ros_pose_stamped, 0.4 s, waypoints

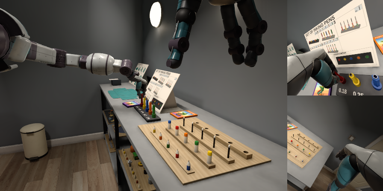R 546 -408 406, 0 0 -100, 100 0 0, 119, tips 21 -14 152, 30 130 154, 6 130 155. L 789 564 100, 5 2 -100, -88 -47 -5, 1, tips 22 -41 153, 24 -70 155, 9 -55 78. Base. Camera 323 -657 415, 36 90 -23, 93 -37 -2
right_pose: {position: {x: 0.5457, y: -0.4079, z: 0.4058}, orientation: {x: 0.708, y: 0.707, z: 0.001, w: 0.000}}
right_gripper: {position: 0.1190}
right_thumb: {thumb_x: 0.0213, thumb_y: -0.0135, thumb_z: 0.1519}
right_index: {index_x: 0.0300, index_y: 0.1296, index_z: 0.1536}
right_middle: {middle_x: 0.0057, middle_y: 0.1303, middle_z: 0.1545}
left_pose: {position: {x: 0.7887, y: 0.5641, z: 0.1003}, orientation: {x: -0.858, y: 0.514, z: -0.016, w: 0.019}}
left_gripper: {position: 0.0013}
left_thumb: {thumb_x: 0.0219, thumb_y: -0.0412, thumb_z: 0.1528}
left_index: {index_x: 0.0242, index_y: -0.0703, index_z: 0.1552}
left_middle: {middle_x: 0.0090, middle_y: -0.0555, middle_z: 0.0783}
base: {forward: 0.0000, left: 0.0000, turn_left: 0.000}

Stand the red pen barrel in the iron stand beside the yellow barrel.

right_pose: {position: {x: 0.5458, y: -0.4080, z: 0.4057}, orientation: {x: 0.708, y: 0.707, z: 0.001, w: 0.000}}
left_pose: {position: {x: 0.7884, y: 0.5643, z: 0.0897}, orientation: {x: -0.858, y: 0.514, z: -0.016, w: 0.019}}
left_gripper: {position: 0.0000}
left_thumb: {thumb_x: 0.0239, thumb_y: -0.0548, thumb_z: 0.1488}
left_index: {index_x: 0.0264, index_y: -0.0570, index_z: 0.1508}
left_middle: {middle_x: 0.0090, middle_y: -0.0555, middle_z: 0.0782}
base: {forward: 0.0001, left: 0.0002, turn_left: 0.000}
